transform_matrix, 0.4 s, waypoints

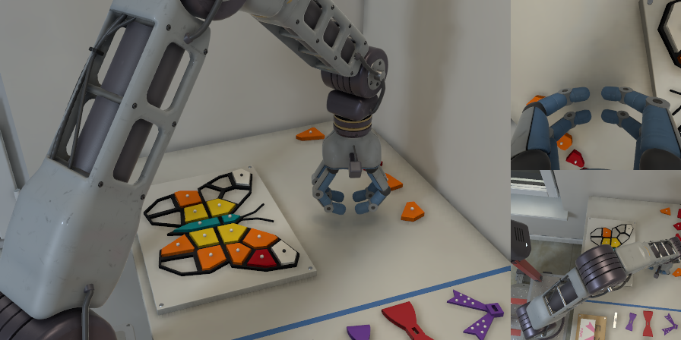R 801 293 837, -1 0 -100, -94 33 1, 14, tips 18 -15 130, 18 15 131, -18 15 131, -18 -15 131. Base. Camera 411 -519 1468, 23 82 -52, 95 -30 -5
matrix: -0.333 -0.943 -0.006 0.801 -0.943 0.333 -0.003 0.293 0.005 0.005 -1.000 0.837; gripper: 0.014; thumb: 0.018 -0.015 0.130; index: 0.018 0.015 0.131; middle: -0.018 0.015 0.131; ring: -0.018 -0.015 0.131
base: 0.000 0.000 0.000

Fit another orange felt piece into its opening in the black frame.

matrix: -0.344 -0.939 -0.005 0.906 -0.939 0.344 0.000 0.299 0.001 0.004 -1.000 0.832
